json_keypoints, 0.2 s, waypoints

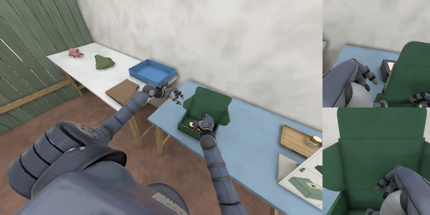R 593 84 105, 45 58 -68, 89 -27 36, 23, tips 14 20 124, 16 71 125, 6 44 73, -10 41 64, -22 39 58. L 587 223 199, 20 -74 -64, -98 -21 -6, 21, tips 15 -21 124, 15 -72 125, 6 -43 74, -10 -40 66, -21 -39 60. Base. Head 35 48. Camera 116 46 674, 55 38 -74, 57 -82 0
{"right": {"points": [539.4, 14.5, 187.1, 573.6, 89.8, 97.6, 612.0, 78.4, 113.0], "thumb": [14.0, 19.7, 123.7], "index": [16.0, 71.3, 124.7], "middle": [6.1, 43.9, 72.5], "ring": [-9.5, 40.5, 64.3], "little": [-21.6, 39.2, 58.0]}, "left": {"points": [563.6, 312.6, 275.0, 567.0, 218.9, 197.2, 607.5, 227.5, 199.8], "thumb": [15.4, -21.1, 124.3], "index": [15.5, -71.6, 125.0], "middle": [6.4, -43.5, 74.2], "ring": [-9.7, -40.1, 66.4], "little": [-21.3, -39.0, 59.6]}, "base": [0.0, 0.0, 0.000], "head": [0.610, 0.839]}

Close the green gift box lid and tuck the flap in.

{"right": {"points": [539.3, -2.4, 234.0, 562.8, 71.3, 138.7, 610.1, 58.8, 154.6], "thumb": [14.9, 13.1, 124.0], "index": [15.6, 81.2, 125.1], "middle": [6.1, 43.8, 74.2], "ring": [-9.6, 40.5, 66.2], "little": [-21.0, 39.1, 59.6]}, "left": {"points": [565.6, 282.6, 323.2, 573.7, 198.9, 235.5, 611.2, 205.8, 240.8], "thumb": [15.4, -22.9, 124.4], "index": [15.4, -68.8, 125.0], "middle": [6.3, -43.5, 74.4], "ring": [-9.8, -40.3, 65.6], "little": [-20.6, -39.1, 59.1]}}
